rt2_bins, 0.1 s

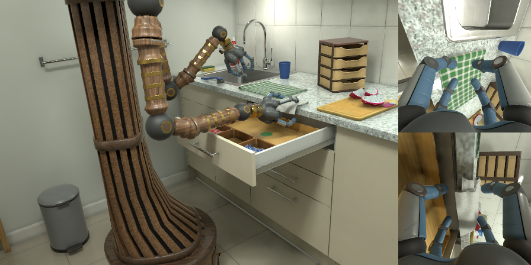R 689 -10 894, 89 42 -18, 41 -59 70, 110, tips 0 -65 179, 65 0 179, 0 65 179, -65 0 179. L 589 407 1013, 52 24 -82, 23 89 40, 55, tips 0 37 179, 37 0 179, 0 -38 179, -38 0 179. Base. Camera 108 -1552 1413, 9 93 -35, 99 -12 -8

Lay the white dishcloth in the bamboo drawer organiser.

0 128 128 128 128 128 128 111 128 128 128 128 128 128 128 128 128 128 128 128 128 128 128 128 128 128 183 128 128 128 128 128 128 128 128 128 128 128 128 128 128 128
